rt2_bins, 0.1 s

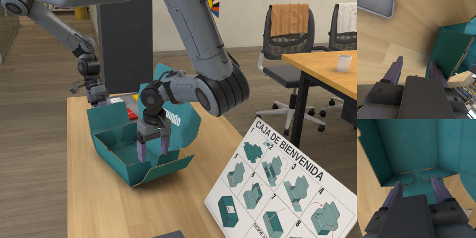R 210 -30 96, 3 10 -99, 99 -14 2, 73. L 256 336 78, -7 -47 -88, -13 -87 47, 66. Base. Camera -457 -859 706, 62 66 -42, 74 -68 2

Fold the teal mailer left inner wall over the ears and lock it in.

0 128 128 127 129 128 129 115 126 117 129 121 129 128 76 128 128 128
